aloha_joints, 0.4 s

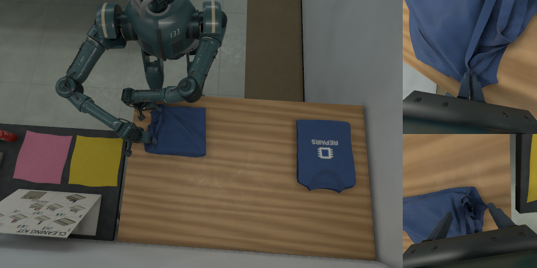R joints 82 35 -90 91 -93 77 -119, 499 -117 845, 2 16 -99, -8 -98 -16, 82. L joints 87 -18 -111 80 93 -99 93, 326 -65 812, 4 49 -87, -7 -87 -49, 4. Torso joints 343. Base. Camera 729 165 2018, -22 -1 -98, 2 100 -1
[1.524, -0.315, -1.938, 1.396, 1.618, -1.723, 1.629, 0.04, 1.424, 0.604, -1.579, 1.586, -1.619, 1.335, -2.082, 0.74, 0.343, 0.000, 0.000, 0.000]

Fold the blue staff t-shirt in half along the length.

[1.524, -0.316, -1.939, 1.395, 1.619, -1.725, 1.629, 0.00, 1.395, 0.591, -1.597, 1.576, -1.650, 1.308, -2.074, 0.74, 0.343, 0.000, 0.000, 0.000]
